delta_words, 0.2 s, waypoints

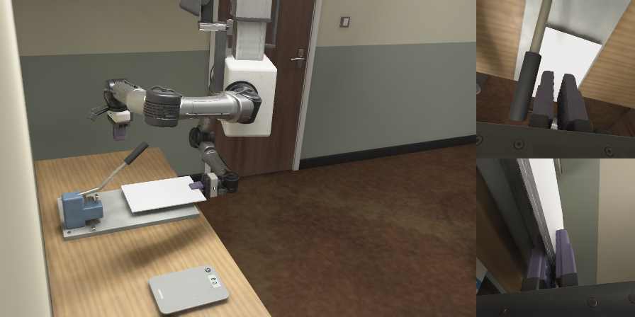R -124 981 1729, -91 0 -41, 0 -100 0, 6. L -378 682 1546, -1 100 0, -52 0 85, 9. Base. Camera 1877, 3 43 90, 100 -7 0

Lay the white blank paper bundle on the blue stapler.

R right 6 down 16 near 15 tipaway 0 close 6 L right 24 up 3 near 16 cw 6 open 1 B500500500
